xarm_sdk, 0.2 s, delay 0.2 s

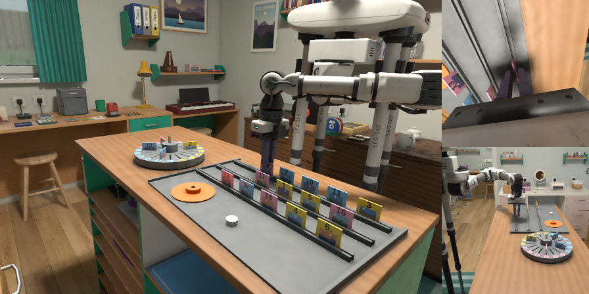R 588 -42 61, 1 -1 -100, -97 24 -1, 14. Base. Camera 1288 346 336, -74 -60 -29, -63 77 2
arm.set_servo_cartesian([587.7, -41.6, 60.7, -179.6, -0.3, -103.8])
arm.set_gripper_position(107)
base.move(0.0, 0.0, 0.0)

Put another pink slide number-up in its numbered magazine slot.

arm.set_servo_cartesian([587.7, -41.5, 52.7, -179.5, -0.3, -103.8])
arm.set_gripper_position(0)
base.move(-0.1, 0.1, 0.0)
